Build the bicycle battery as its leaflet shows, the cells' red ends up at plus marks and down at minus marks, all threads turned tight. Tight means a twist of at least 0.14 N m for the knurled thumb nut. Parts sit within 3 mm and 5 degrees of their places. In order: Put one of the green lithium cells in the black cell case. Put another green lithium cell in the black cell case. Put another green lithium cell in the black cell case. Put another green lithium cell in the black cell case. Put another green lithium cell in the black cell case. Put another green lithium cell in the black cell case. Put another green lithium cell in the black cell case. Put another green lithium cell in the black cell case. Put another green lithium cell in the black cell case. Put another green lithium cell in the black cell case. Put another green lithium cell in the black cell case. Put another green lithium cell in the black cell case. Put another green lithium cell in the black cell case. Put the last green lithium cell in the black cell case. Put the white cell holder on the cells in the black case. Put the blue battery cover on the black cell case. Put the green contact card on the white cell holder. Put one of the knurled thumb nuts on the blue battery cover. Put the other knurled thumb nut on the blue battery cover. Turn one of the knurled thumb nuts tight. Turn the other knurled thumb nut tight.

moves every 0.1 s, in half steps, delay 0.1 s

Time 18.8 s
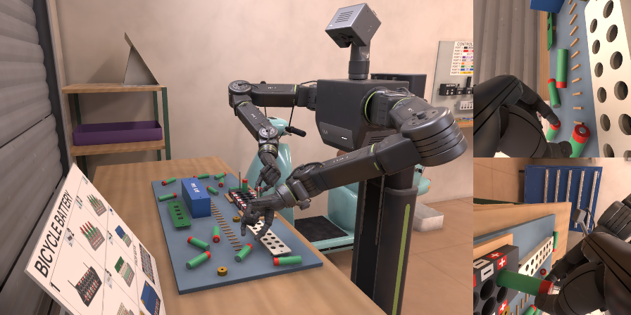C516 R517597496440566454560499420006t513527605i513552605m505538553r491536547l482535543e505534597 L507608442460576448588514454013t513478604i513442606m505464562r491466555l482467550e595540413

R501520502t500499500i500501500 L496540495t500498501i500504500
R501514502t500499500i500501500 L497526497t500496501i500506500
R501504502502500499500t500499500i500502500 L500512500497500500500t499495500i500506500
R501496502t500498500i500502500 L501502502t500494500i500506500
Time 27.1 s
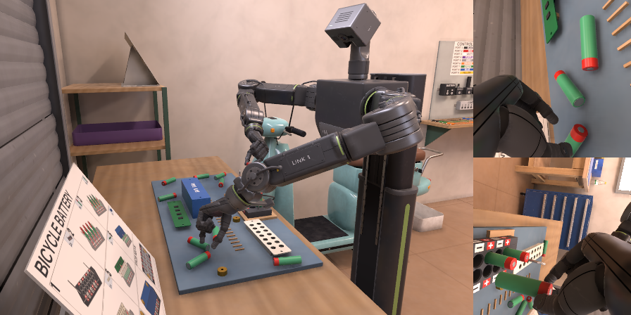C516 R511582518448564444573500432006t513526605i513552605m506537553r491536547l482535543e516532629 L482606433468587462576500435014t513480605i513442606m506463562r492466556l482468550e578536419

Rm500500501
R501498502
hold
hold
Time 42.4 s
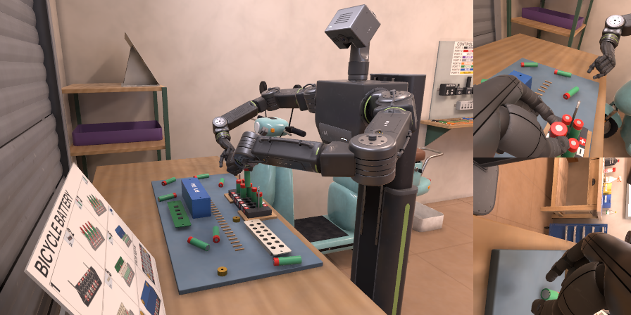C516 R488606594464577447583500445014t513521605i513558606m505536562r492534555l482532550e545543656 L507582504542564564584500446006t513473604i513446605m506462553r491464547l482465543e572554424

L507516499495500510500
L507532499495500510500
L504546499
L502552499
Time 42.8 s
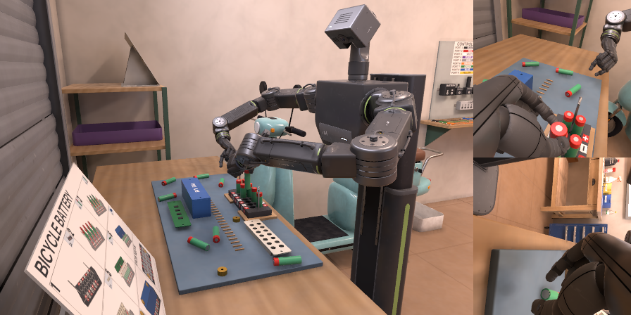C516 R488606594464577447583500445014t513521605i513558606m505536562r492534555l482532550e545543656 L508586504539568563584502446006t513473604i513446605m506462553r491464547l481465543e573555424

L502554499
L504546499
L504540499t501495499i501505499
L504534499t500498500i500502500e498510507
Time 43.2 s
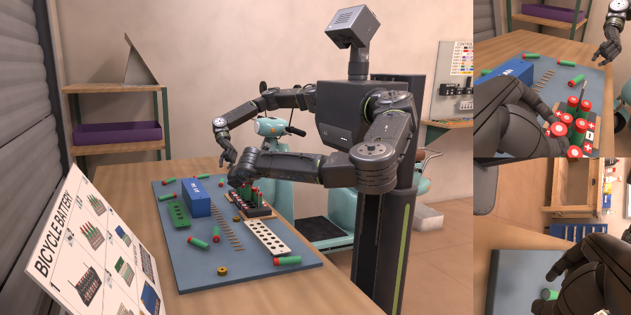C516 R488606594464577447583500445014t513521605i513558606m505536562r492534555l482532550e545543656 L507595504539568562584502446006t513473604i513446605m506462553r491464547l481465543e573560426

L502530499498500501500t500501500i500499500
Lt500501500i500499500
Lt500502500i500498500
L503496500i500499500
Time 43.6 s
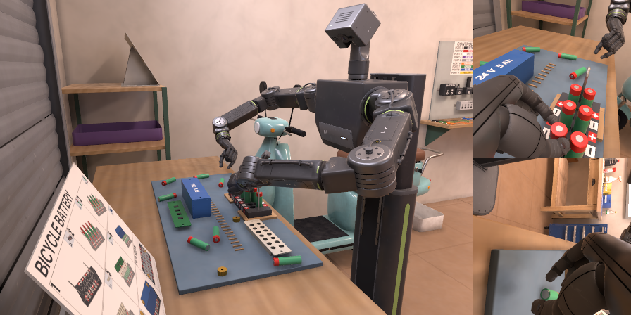C516 R488606594464577447583500445014t513521605i513558606m505536562r492534555l482532550e545542656 L507600504538568562584502446008t512475604i513445605m506462553r491464547l481465543e573561426

L504488499
L505464493497498503500t500502500m500501504r500501504l500501503
L509440482493496504500t500502500m500501506r500501503
L521428451482488510500t500502500i500499500m500501506r500502506l501502504
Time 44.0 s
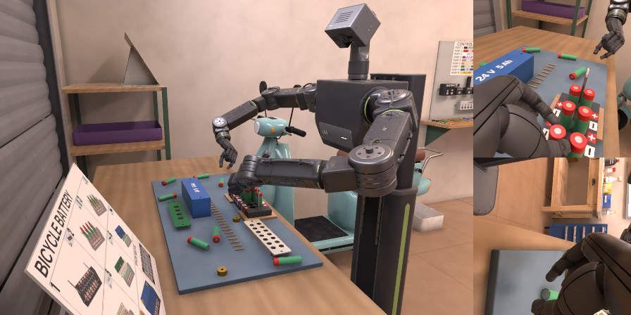C516 R488606594464577447583500445014t513521605i513558606m505536562r492534555l482532550e545542656 L508596504538569562584502446010t512476604i513444605m506463555r491465549l481465545e574558425

L537434417472482516500m500500504r500500503l500500502
L549446388464478520500m500500504r500500503l500500501
L553454377461478519500m500500502r500500502l500500501e606432449
L553462374460478518500m500500502
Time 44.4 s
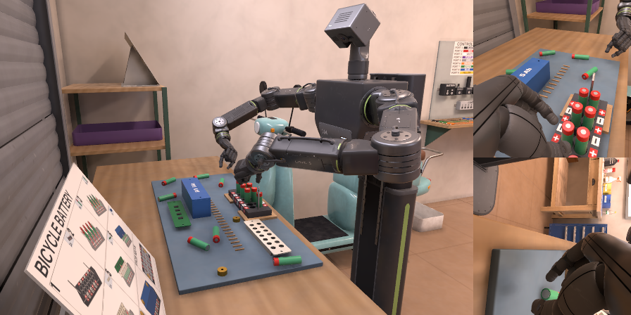C516 R488606594464577447583500445014t513521605i513558606m505536562r492534555l482532550e545542656 L513586489524582552589502455012t512478604i513443605m506464561r491466553l481466548e589546415

L550468382462478514500
L535480418474484509500r500500501l501500501
L519490458
hold
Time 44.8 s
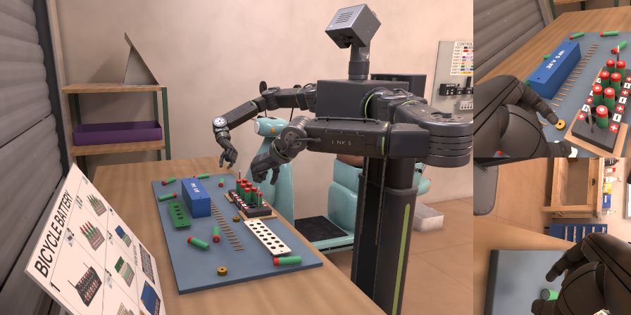C516 R488606594464577447583500445014t513521605i513558606m505536562r492534555l482532550e545543656 L520581471511592537594502466012t512478604i513443605m506464562r492466555l482467549e604540412

Ll500500501
hold
R502496496502498499500 L500498497500498500500t501501500l500501501
R502482477515490493500 L483498483504480499500
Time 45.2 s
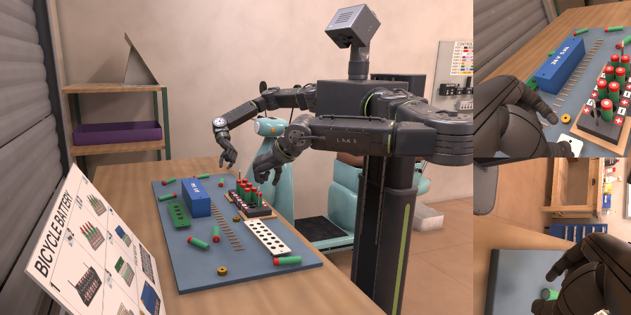C516 R488606594464577447583500445014t513521605i513558606m505536562r492534555l482532550e545543656 L520581470512592536594501466012t512478604i513443605m506464562r492466555l482467550e604540412

R498468454531480487500 L463500466510458497500t500501500
R492468428547474484500 L442514450515440496500
R489476412554470483500e399496423 L430530442516432497500
R490488401558468485500e384476399 L423544437517430501500
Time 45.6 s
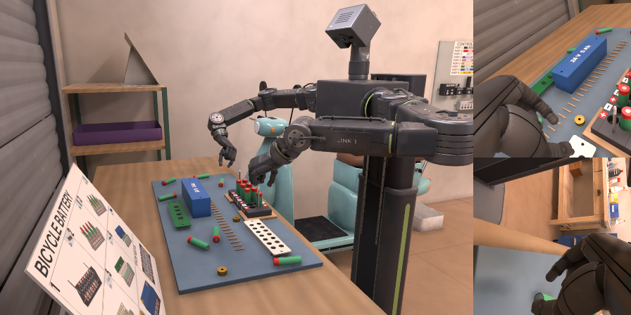C516 R487602586476588459589503455014t513521605i513558606m505536562r492534555l482532550e533544648 L513582464504590544600501490013t513479604i513443605m506464562r492466555l482467550e603541412

R492494397559468487500 L422550435517430504500
R494500397562468492500e382418348 L422556435517430504500e481518503
R496504402561468495500e396404321 L422558435516428507500e462532511
R495512413560468499500e418408307 L423562437515428508500
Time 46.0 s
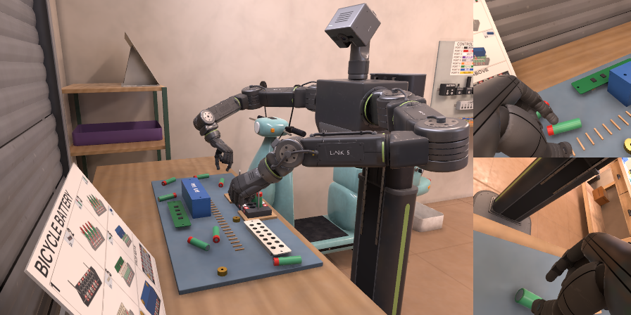C516 R486603569489599489597508476014t513521605i513558606m505536562r492534555l482532550e513532624 L498591453483585550595500532013t513479604i513443605m506464562r492466555l482467550e598544413

R496520427557472502500e445432308 L426566440515430511500
R498516452539480503500e472460361 L432564447513432512500
L445560460510438512500
L468540477506456508500
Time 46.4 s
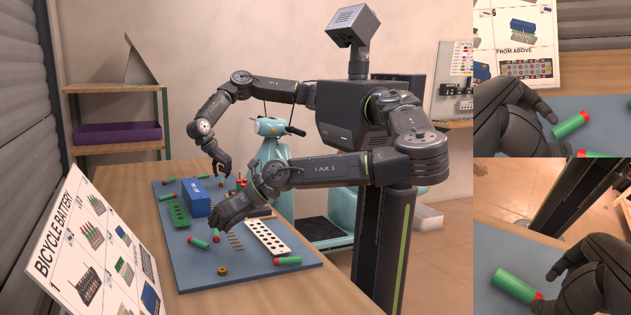C516 R485605558488598518599514494014t513521605i513558606m505536562r492534555l482532550e506523598 L484602442459579546574499567013t513479604i513443605m506464562r492466555l482467550e590554416

L486518493
L497504500500492503500
hold
hold
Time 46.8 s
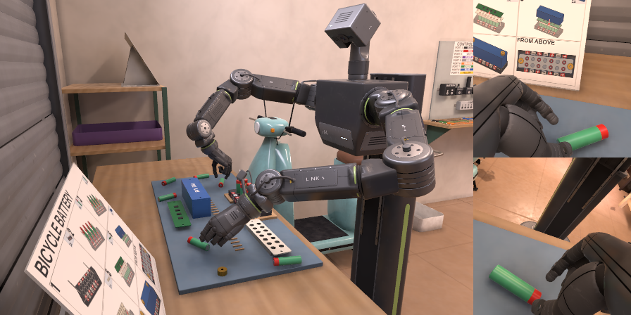C516 R485606558487598518599514495014t513521605i513558606m505536562r492534555l482532550e506523598 L481606440451577541564500577013t513479604i513443605m506464562r492466555l482467550e589557418

R500516503
R498534504
R500544506
R500540503t500503500i500496500
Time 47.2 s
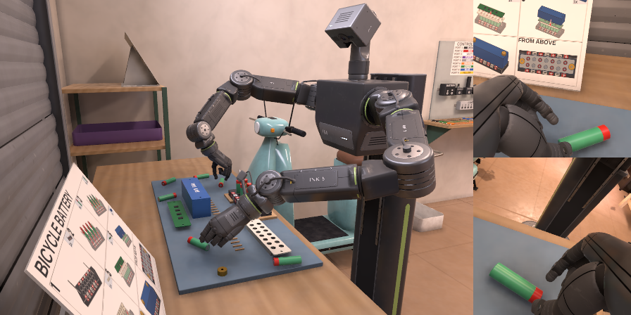C516 R485609558488598518599514495014t513521605i513558606m505536562r492534555l482532550e505526597 L481606440451577541564500577013t513479604i513443605m506464562r492466555l482467550e589558418

R503526503t500505500i500494500
R501512502501500502500t499505500i500493500
Rt499505500i500493500
R501500502500500500500t500503499i500495498
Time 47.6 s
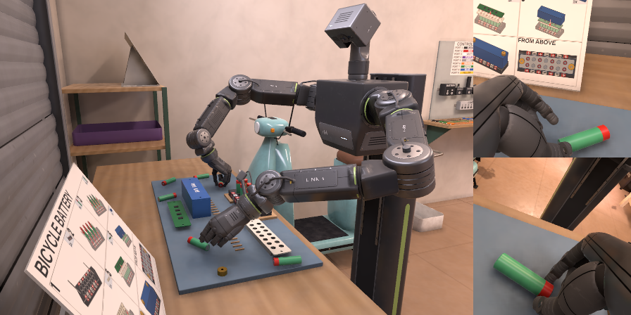C516 R485613558487597519599514495008t513525605i513553606m505536562r492534555l482532550e505528597 L481606440451577541564500577013t513479604i513443605m506464562r492466555l482467550e589557418

Rt501510497i502489496m500500498r500500499l500501499
R501500502500500500500t502517494i503483493m500500497r500500497l501500498
Rt502519493i503483493l501500498
R503494500497500500500i503482493m500500497l501500498
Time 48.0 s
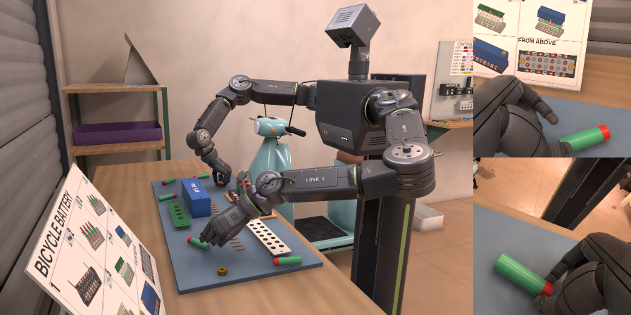C516 R485614558487597519599514495006t513526604i513551605m506536560r492534553l482533548e505528597 L481607440451577541564500577013t513479604i513443605m506464562r492466555l482467550e589558418

R506472495489498499500r500500498l500500498e503482510
R510446487479496500500m500500497r500500498l500500498e509468529
R518418466463494500500r500500498l500500498e515456545
R527400446449492499500e517462554
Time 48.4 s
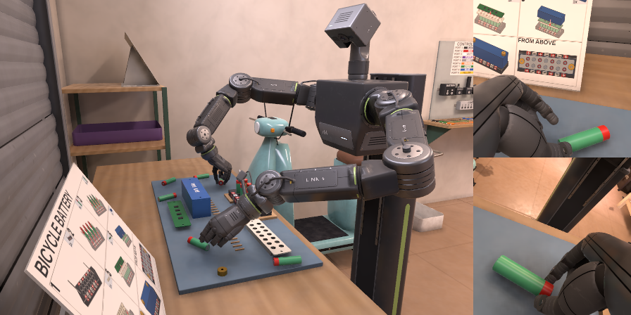C516 R486608556487599511599513496005t513526604i513551605m506536557r492533551l482533546e506523601 L481606440451577541564500577013t513479604i513443605m506464562r492466555l482467550e589558418

R534392429441490498500m500500497r500500498l500501498e518472555
R539394420436488496500e516486550
R541400413432488494500e510500536
R542406407431488493500m500501499r500501499l500501499e506510529
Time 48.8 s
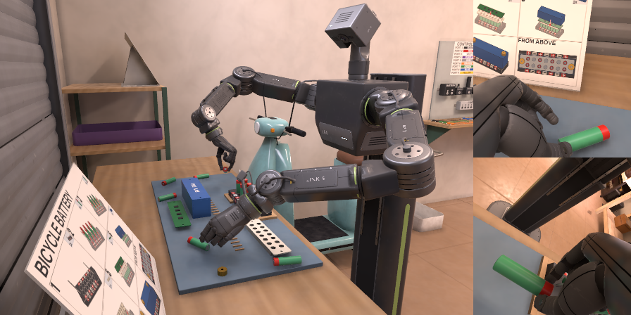C516 R492590542489596476599511498005t513526604i513551605m506537554r492533549l482534544e509519610 L481606440451577541564500577013t513479604i513443605m506464562r492466555l482467550e589557418

R544414403430488494500
R545424402428488493500e495548512
R547436400428486493500e491580508
R544446400428486490500m500500499r500501499e486608493
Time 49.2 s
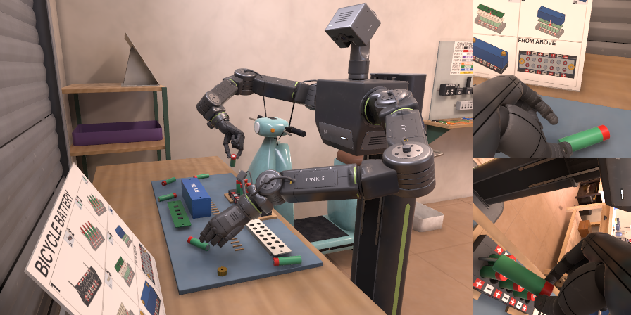C516 R499575524496579438600507502006t513526604i513551605m506537553r492534548l482535543e509526613 L481606440451577541564500577013t513479604i513443605m506464562r492466555l482467550e589557418

R542464401428488490500e489624481
R541484403427488488500e496642467
R539520410429490487500e507662452 L501498502
R535554418433490489500e525676442
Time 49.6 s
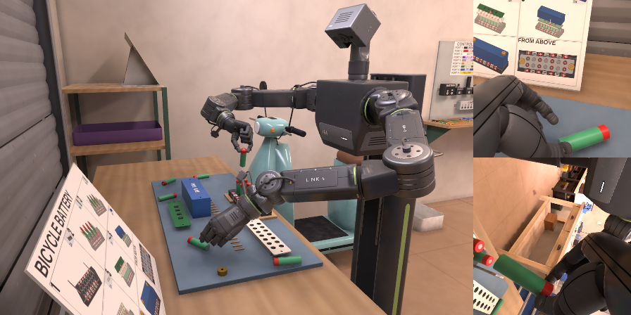C516 R507568506506547412600503508006t513526604i513551605m506537553r492535547l482535543e508548608 L481606440451577541564500577013t513479604i513443605m506464562r492466555l482467550e589557418

R526580444447492490500e539664446
R517586467464496494500e543632458
R508562488e532582476
hold
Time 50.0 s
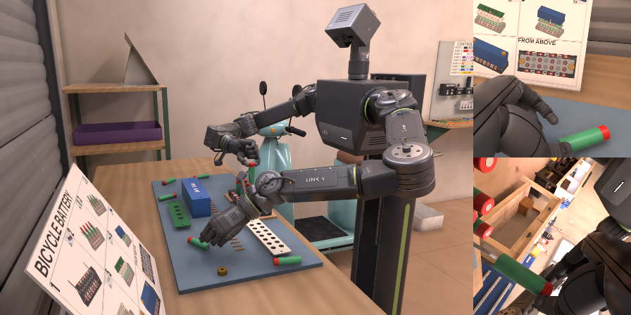C516 R511580496513519403599500513006t513526604i513551605m506537552r492535547l482535543e514572601 L481607440451577541564500577013t513479604i513443605m506464562r492466555l482467550e589557418

R504508502
hold
R501500502499500498500
hold
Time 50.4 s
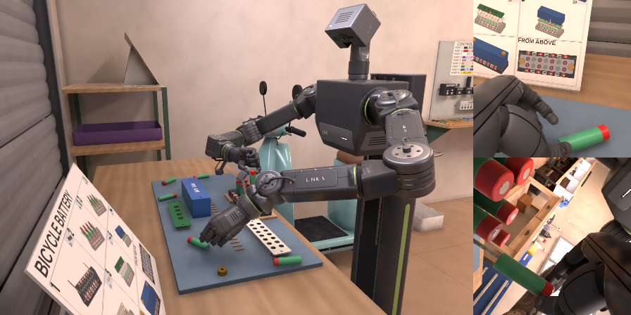C516 R511582495512518402599500512006t513526604i513551605m506537552r492535547l482535543e515573601 L481606440451577541564500577013t513479604i513443605m506464562r492466555l482467550e589558418

R501498502
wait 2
L501498504
hold
L501498504
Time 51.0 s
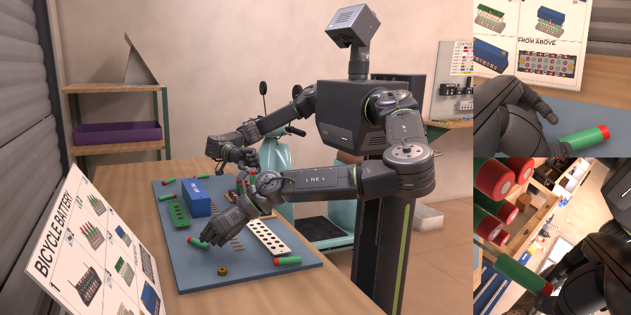C516 R511582495512517402599500513006t513526604i513551605m506537552r492535547l482535543e515573601 L481606440451577541564500577013t513479604i513443605m506464562r492466555l482467550e589558418

hold
hold
R503506503503500503500
R503516503505500506500e502504496
R503532503505500506500e509518492
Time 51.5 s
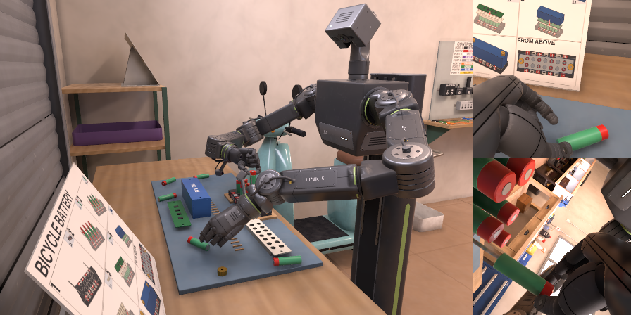C516 R511584495512519402599501513006t513526604i513551605m506537552r492535547l482535543e515574601 L481606440451577541564500577013t513479604i513443605m506464562r492466555l482467550e589558418

R503544500e514526488
R503554500
R501554502
R503544503
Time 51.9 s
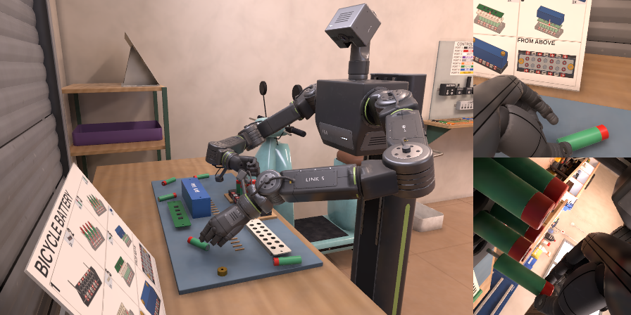C516 R511592495512520403599502513006t513526604i513551605m506537552r492535547l482535543e518578599 L481606440451577541564500577013t513479604i513443605m506464562r492466555l482467550e589558418

R503530503
hold
R501506502
hold
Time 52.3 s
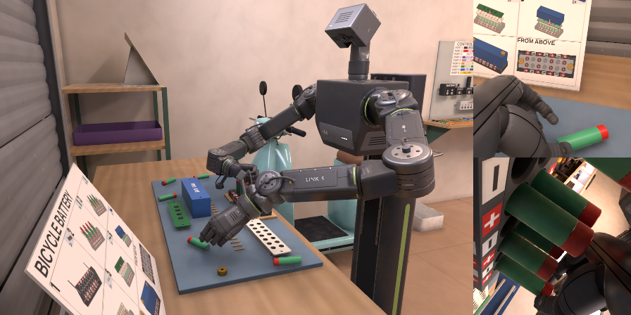C516 R511596495512520403599502513006t513526604i513551605m506537552r492535547l482535543e519580599 L481606440451577541564500577013t513479604i513443605m506464562r492466555l482467550e589558418

hold
hold
Rt501514496i502486496r500501500 L500514506
R500502503t501505499i501495499 L498530507
R500502503503500500500t500499500i500501500r500499500 L496540508
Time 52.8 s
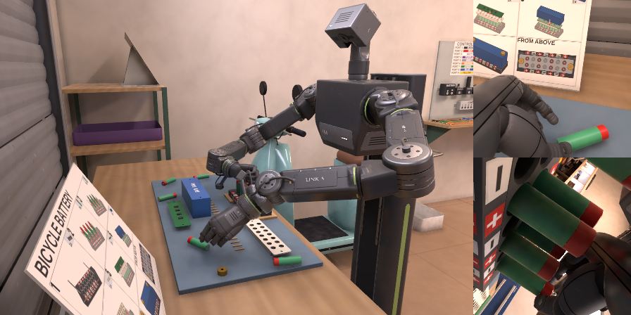C516 R511597495512520403599502513006t513526604i513552606m506537552r492536547l482535543e519580599 L481608440451577541564500577013t513479604i513443605m506464562r492466555l482467550e588559418

Rt500499500r500499500 L494538508t500498500i500502500
Rt500498500i500501500 L497524505t500495500i500504500
R503498503t500498500i500502500 L498512504499500498500i500504500
R503494503t500497499i500503499 Lt500496500i500504500
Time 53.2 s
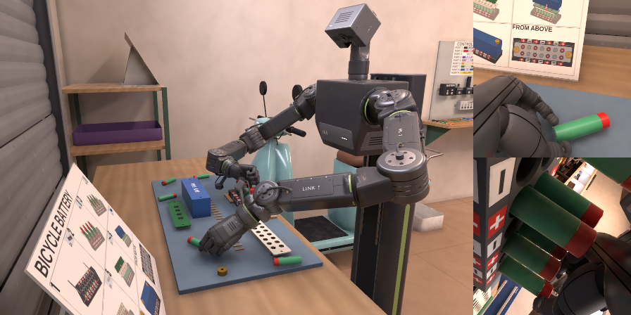C516 R511597495512521403599502513010t513523605i513553606m506537552r492535547l482535543e518580598 L480614441451577541564500577009t513476604i513445605m506464562r492466555l482467550e587562420

R502488506500502500500t500499500m500500502r500500502l500500501 L501498502500500500500t500498500i500504500
R496466519503510500500t500499500i500503500m500500505l501498502 Li500502499
R488448539510520499500m500500506r500499505l500499504 L501498502500500500500t500491497i501509497m500500498r500500499l500500499
R474444577518532500500m500500505r500499503l500499503e509474594 Lt501487496i502511496m500500497r500500497l501500498
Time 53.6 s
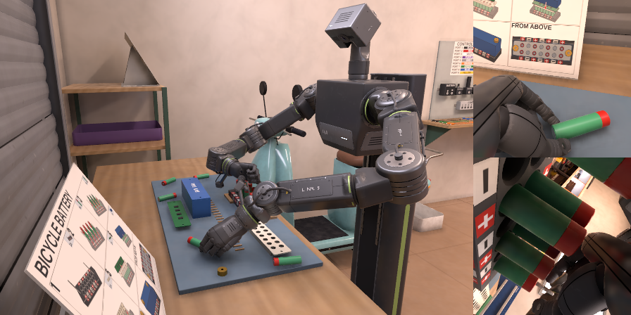C516 R511594497509523403600502509013t513521604i513557605m506537556r492535549l482533545e518578603 L480614441451577541564500577007t513475605i513447605m506464562r492466555l482467550e587562420

R462456610523542499500m499499504e521464621 L503494503497502500500t500492497i501506498
R452472632526546497500m499499503r500500502l500500501e533456632 L505474509493514495500t500493498i501507498m500500497l501499498
R449484638525548495500m500500503l500500501e540444628 L507452518488532489500m500500497r500500498l501500498
R447494639525546492500l500500501e547442617 L512438527480548483500r500500498l500500498
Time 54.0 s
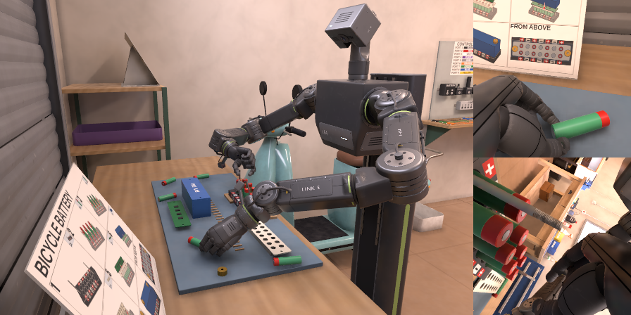C516 R503587516485536408599502484013t513521604i513558606m505536561r492534553l482533547e523570626 L480612442454579542568500574006t513474604i513448605m506464559r492466552l483467548e586558419

R447500639525544492500r499500502l501500503e551440606 L517434535476558481500t501491498i501509498m500500497r500500498l500500498
R449506638523544491500e552438592 L521436543470564480500t502489497i502511497r500500498l500500498
R447508636522544489500 L524438547469566482500t502487496i502513496m500500497r500500498
R446514635522544486500 L525442552467566486500t502486496i503514495r500499498l500499498
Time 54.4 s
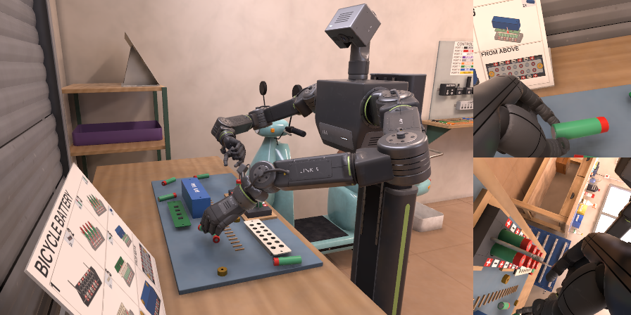C516 R492588540463550422591501458013t513521604i513558606m506537562r491534555l482533550e532559644 L483602448478589540588501547005t513474604i513448605m506464555r492466550l482467545e584547417

R446518635521544485500 L528446555467566489500t502484495i503516494m500499498r500499498
R448524633521546485500 L529450556465566493500t502483494
R446530632520546483500 L531452558465566496500r500499499l500499499e481462506
R447540629519546482500 L533454558465566498500
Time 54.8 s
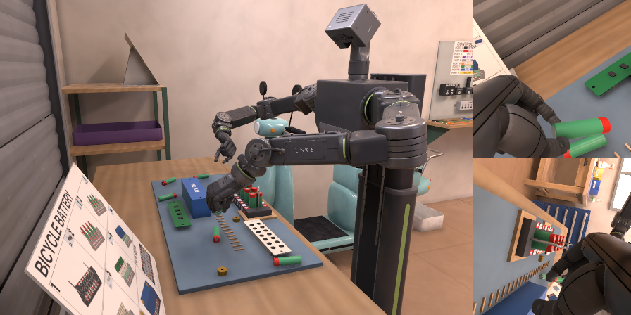C516 R482592565449563441576500435013t513521604i513558606m506537562r491534555l482533550e541551653 L488593457496597526600501510005t513473604i514448605m506463553r492465548l482466544e582541417

R449550622517546480500 L533454558464566501500
R459560600516540481500 L533458558465566506500
R471564571513534484500 L535460557467566510500
R484548540508522491500 L535462557468566514500
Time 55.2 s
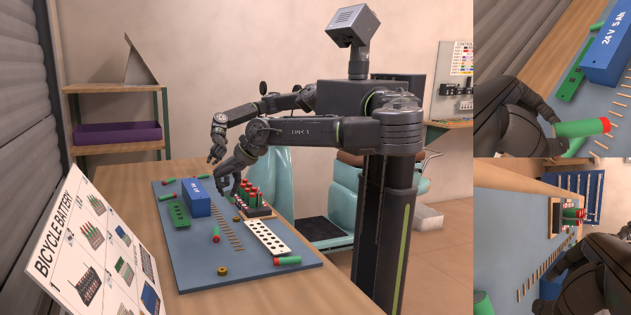C516 R473601585445574462557500418013t513521604i513558606m506537562r491534555l482533550e545549655 L494585466500600504595501470005t513473604i514448605m506463553r492465547l482465543e580536418

R496526517 L536464556469566516500
L538466554471566519500
L540470553473564520500e498484501
L540472553477564525500e503486500
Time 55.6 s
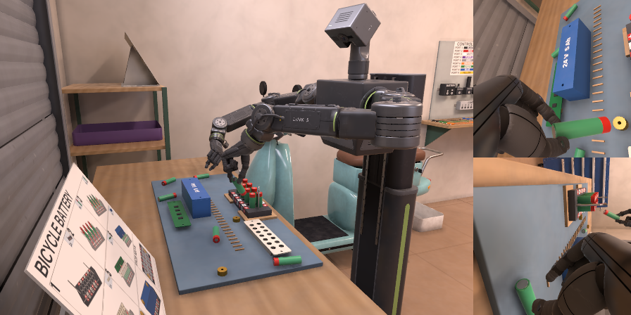C516 R472606589444576467551500414013t513521604i513558606m506537562r491534555l482533550e545549655 L500579476488598487576500435005t513473604i514448605m506463553r492465547l482465543e580533418

L540474553478564527500e507490496
L538480551480566530500e509494498
Re497496500 L537480550485566531500t503484494r499499499
L538486549489566533500
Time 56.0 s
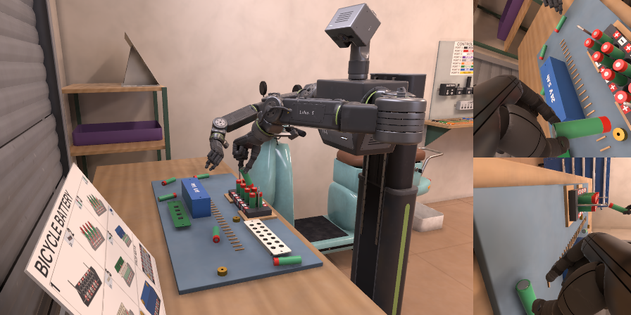C516 R472606589444576467551500414013t513521604i513558606m506537562r491534555l482533550e545549655 L505575485465592482545500411005t513473604i514448605m506463553r492464547l482465543e581531418

L539488546492564533500
L537496544494564534500
L536502543497564534500
L534512540503564534500
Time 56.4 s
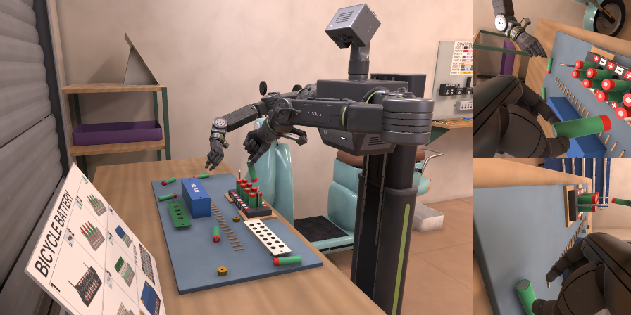C516 R472606589444576467551500414013t513521604i513558606m506537562r491534555l482533550e544548655 L511573493443582495508499400005t513473604i514448605m506463553r491464547l482465543e584533416

L530524535506564535500
L523542528509558532500
L518554519508550528500
L511544509507532518500
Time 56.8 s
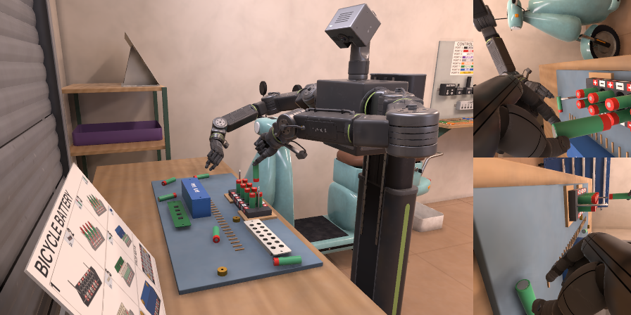C516 R472606589444576467551500414013t513521604i513558606m506537562r491534555l482533550e544548655 L515578500430569521471500404005t514473604i514448605m506463553r491464547l482465543e587541415

L507524505t503487496i501514495
Lt502492498i500509497
Lt502494499i500507498
Lt500493498
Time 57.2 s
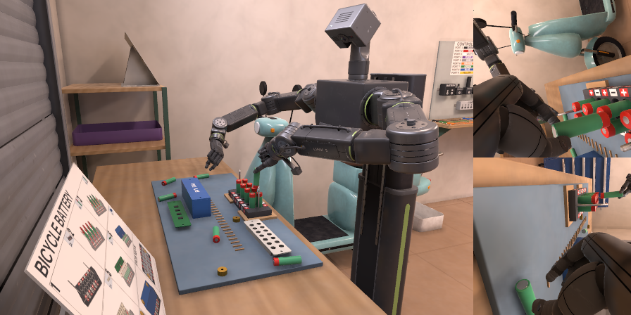C516 R472606589444576467551500414013t513521604i513558606m506537562r491534555l482533550e544548655 L516582502429564530461500408006t515474604i513448605m506463553r491464547l482465543e588545415

hold
Lt499492498r500500501
R500498497 L503500497
R502498496
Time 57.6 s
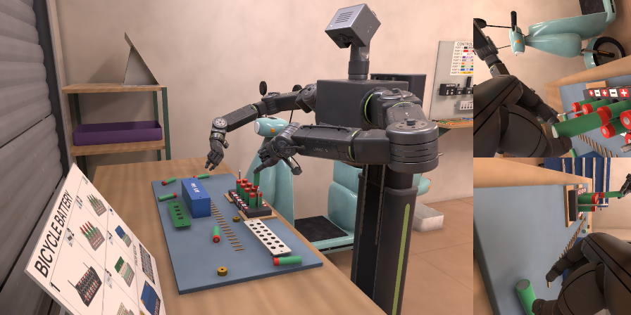C516 R472606589444576467551500414013t513521604i513558606m506537562r491534555l482533550e544548655 L516582502429564530461500408006t515474604i513448605m506463553r491464547l482465543e588545415

L503500497
hold
hold
L502508499497498500500
